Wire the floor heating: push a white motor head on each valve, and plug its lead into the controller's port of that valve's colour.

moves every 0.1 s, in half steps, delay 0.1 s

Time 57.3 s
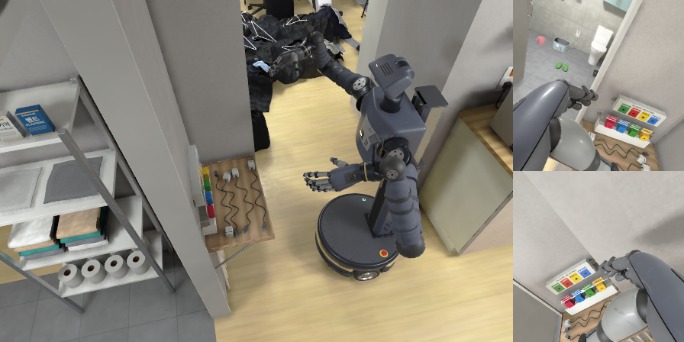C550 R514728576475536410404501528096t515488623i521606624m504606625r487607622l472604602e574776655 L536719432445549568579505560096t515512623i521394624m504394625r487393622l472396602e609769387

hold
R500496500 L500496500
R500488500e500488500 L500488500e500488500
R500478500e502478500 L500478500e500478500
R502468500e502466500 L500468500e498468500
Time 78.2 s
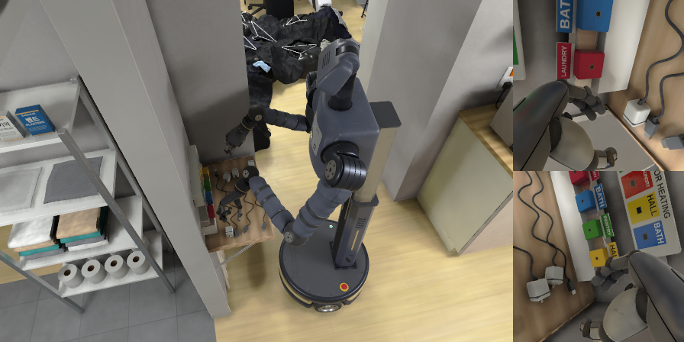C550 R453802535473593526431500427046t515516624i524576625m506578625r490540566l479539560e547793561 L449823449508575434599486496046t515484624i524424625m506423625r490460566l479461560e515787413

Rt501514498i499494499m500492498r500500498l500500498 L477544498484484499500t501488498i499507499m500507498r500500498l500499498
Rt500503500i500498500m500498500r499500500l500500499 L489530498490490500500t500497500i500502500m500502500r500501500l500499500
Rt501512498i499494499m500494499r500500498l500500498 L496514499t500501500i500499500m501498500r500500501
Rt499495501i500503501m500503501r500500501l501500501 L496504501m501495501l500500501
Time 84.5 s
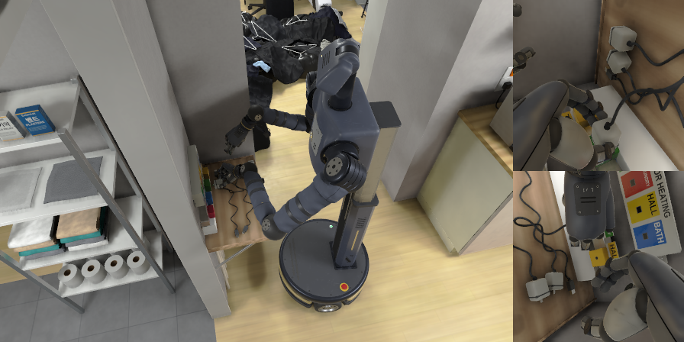C550 R452802535473593526431500427040t515519625i523575625m506575625r490540566l479539560e547793561 L436820500428567482512486402027t515476624i523433625m506436625r490457556l478458551e496773410

L498500498
hold
L500500500t502479494
hold
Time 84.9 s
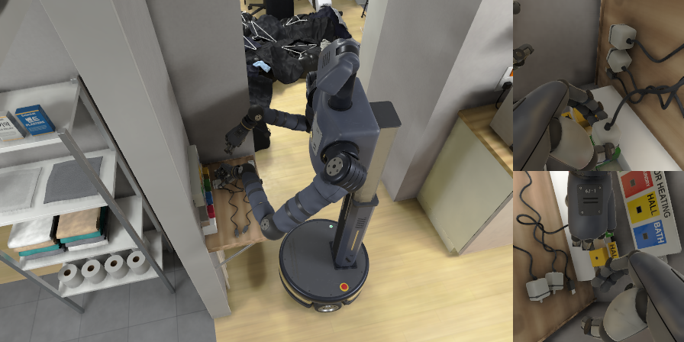C550 R452802535473593526431500427040t515519625i523575625m506575625r490540566l479539560e547793561 L435820499428567483511487401027t515477624i523434625m507436625r490457556l478458551e496772409

L502500502
L502502502502500502500
L503502504504500501500
L503502504
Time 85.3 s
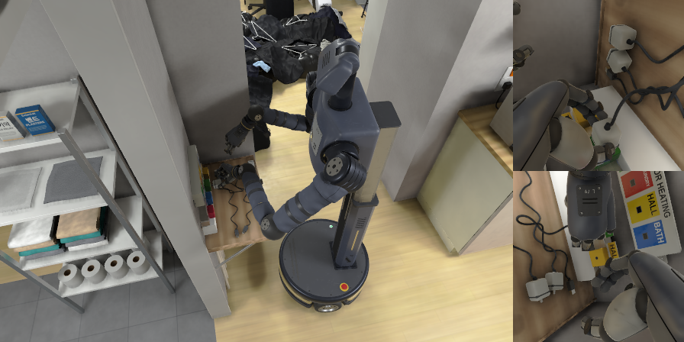C550 R452802535473593526431500427040t515519625i523575625m506575625r490540566l479539560e547793561 L435821500427567484511488401027t515477624i523434625m507436625r490457556l478458551e497773409

L503502504502500500500
L503502504502502500500
L502500502
hold
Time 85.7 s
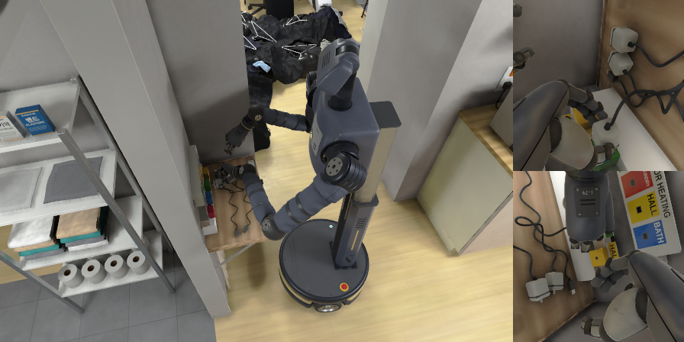C550 R452802535473593526431500427040t515519625i523575625m506575625r490540566l479539560e547793561 L436821501427567485510489401027t515477624i523434625m507436625r490457556l478458551e497773410

hold
L496498499502498500500
L493498497
L493500497
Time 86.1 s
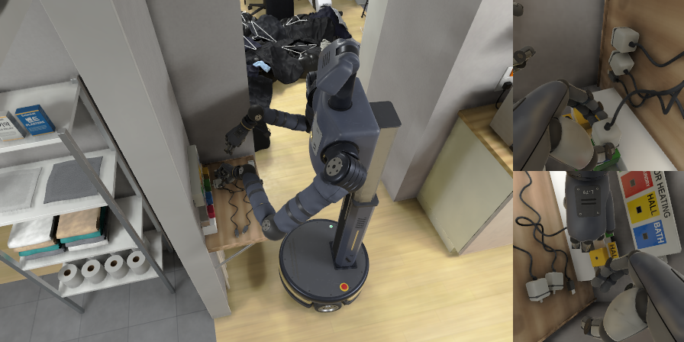C550 R452802535473593526431500427040t515519625i523575625m506575625r490540566l479539560e547793561 L435821501428568485511490401027t515477624i523434625m507436625r490457556l478458551e497773409

L492500499
L492498499
L494498499
L493500497
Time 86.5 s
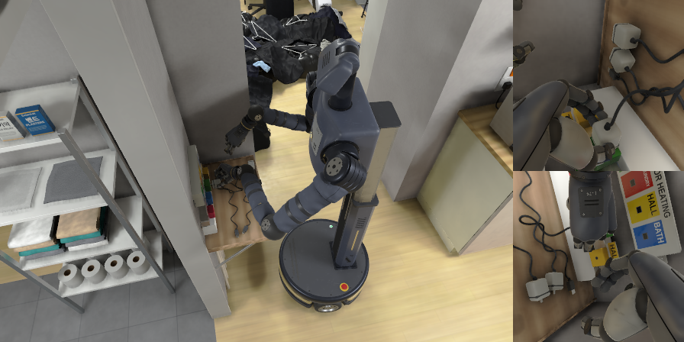C550 R452802535473593526431500427040t515519625i523575625m506575625r490540566l479539560e547793561 L433821500428568485511490401027t515477624i523434625m507436625r490457556l478458551e497773410

L491500497498502498500
L487500496494504499500t502476493i499511497m499512495
L483500495490508500500t502473492i499512497m499513495
L481500493489510498500t501471491i499514496m499514494
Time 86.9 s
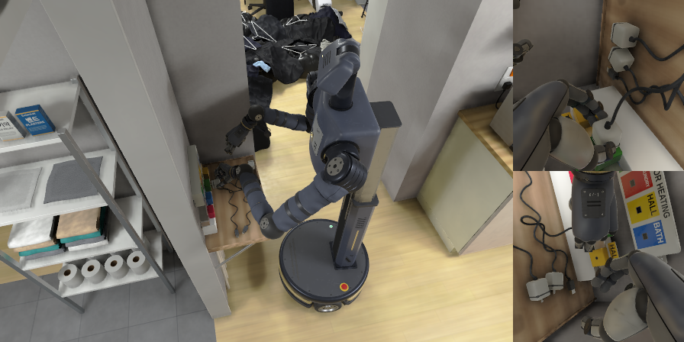C550 R453802535472592526431500427040t515519625i523575625m506575625r490540566l479539560e547793561 L433821500428568485507486401027t517476624i524433625m507436625r490457556l478458551e494770410

L478500492489510498500i498514496
L476502490487510498500t499471491
L472500491487510498500m498514494
L468500489488508500500t499471491m498513495
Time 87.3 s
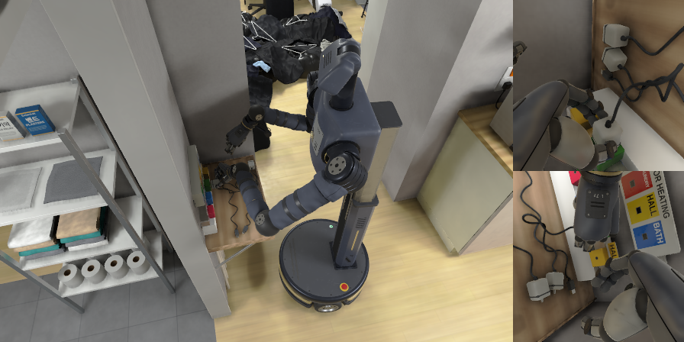C550 R453802535472592526431500427040t515519625i523575625m506575625r490540566l479539560e547793561 L432820500428568486499478402026t519476624i524433625m507437625r490457556l478458551e490765410

L465502488488508500500
L461504487487510498500
L465502488490510500500
L465502486
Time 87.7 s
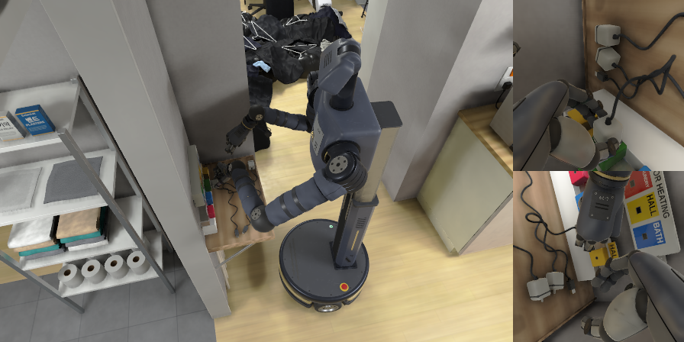C550 R453801535472592526431500427040t515519625i523575625m506575625r490540566l479539560e547793561 L430820500428568486491471405026t523474624i524430626m506436625r490457556l478458551e486761412

L465502488496500503500
hold
hold
L476502490502496502500
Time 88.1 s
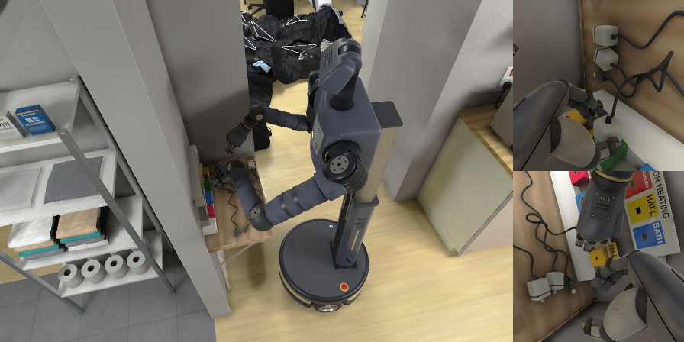C550 R453801535472592526431500427040t515519625i523575625m506575625r490540566l479539560e547793561 L430820500429568485491470405026t524474624i524430626m506436625r490457556l478458551e486761412

L486502492505494503500
L493502497507494503500
L500500500506494501500
L502498500506494501500t497473491m499514494
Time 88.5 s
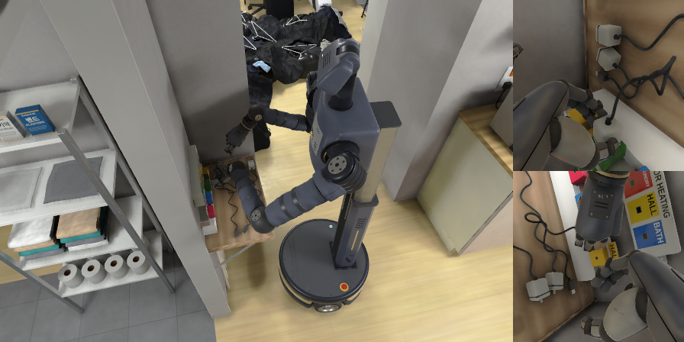C550 R452802535473593526431500427040t515519625i523575625m506575625r490540566l479539560e547793561 L431820500429569485495474404026t521474624i523430626m506436626r490457556l478458551e488763411

L504498501
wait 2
Rt500499500i500501500m500501500 Lt500479494i499512497m500511496
Lt500493498i500504499m500504498
Lt500501500i500499500m500499500
